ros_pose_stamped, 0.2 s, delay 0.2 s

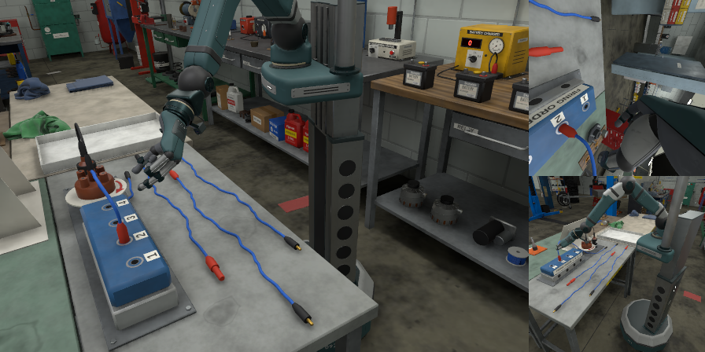R 524 543 1066, 81 10 -57, -20 97 -12, 32, tips 16 14 124, 15 80 125, 6 44 74. Base. Camera 415 1296 1414, -17 -88 -45, -98 21 -5
pose: {position: {x: 0.5243, y: 0.5427, z: 1.0663}, orientation: {x: -0.119, y: 0.879, z: -0.005, w: 0.462}}
gripper: {position: 0.0323}
thumb: {thumb_x: 0.0155, thumb_y: 0.0143, thumb_z: 0.1239}
index: {index_x: 0.0150, index_y: 0.0796, index_z: 0.1252}
middle: {middle_x: 0.0064, middle_y: 0.0436, middle_z: 0.0740}
base: {forward: 0.0000, left: 0.0000, turn_left: 0.000}

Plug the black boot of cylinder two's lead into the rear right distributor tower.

pose: {position: {x: 0.4434, y: 0.5046, z: 1.0956}, orientation: {x: -0.106, y: 0.906, z: 0.011, w: 0.409}}
thumb: {thumb_x: 0.0154, thumb_y: 0.0140, thumb_z: 0.1239}
index: {index_x: 0.0153, index_y: 0.0796, index_z: 0.1253}
middle: {middle_x: 0.0061, middle_y: 0.0437, middle_z: 0.0738}
